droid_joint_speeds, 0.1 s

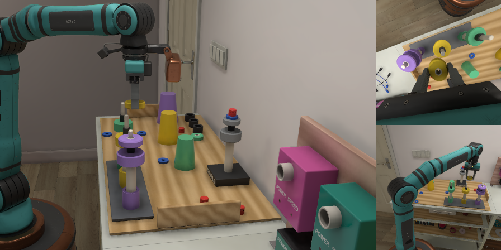R joints 12 3 81 0 95 -38, 673 -134 1103, 0 0 -100, -43 90 -1, 44. Base. Camera 1163 -1150 1436, -29 90 -33, 95 32 4

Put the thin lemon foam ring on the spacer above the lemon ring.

[-0.01, -0.07, 0.22, 0.00, -0.17, -0.16, 0.61, 0.000, 0.000, 0.00]
